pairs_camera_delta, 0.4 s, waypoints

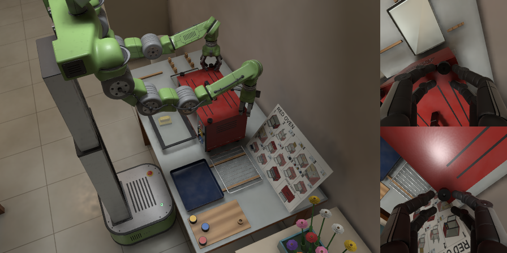R 268 -79 1588, 3 64 77, 32 -74 60, 32, tips 19 -24 146, 18 24 146, -18 22 146, -18 -22 146. L 113 -323 1799, 4 64 76, 100 2 -7, 31, tips 19 23 146, 18 -24 146, -18 -22 146, -18 22 146. Base. Camera 1442, -5 -64 -77

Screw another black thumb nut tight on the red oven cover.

R: position x=-3 y=-12 z=+10 rotation rx=-2.1 ry=-33.5 rz=-41.0 grip=-1 thumb thumb_x=+0 thumb_y=+0 thumb_z=+0 index index_x=+0 index_y=+0 index_z=+0 middle middle_x=+0 middle_y=+2 middle_z=+0 ring ring_x=+0 ring_y=-1 ring_z=+0 | L: position x=+13 y=-5 z=+4 rotation rx=-2.0 ry=-33.8 rz=-40.9 grip=+1 thumb thumb_x=+0 thumb_y=+0 thumb_z=+0 index index_x=+0 index_y=-1 index_z=+0 middle middle_x=+0 middle_y=-1 middle_z=+0 ring ring_x=+0 ring_y=+2 ring_z=+0 | base forward=+0 left=+0 turn_left=+0.0
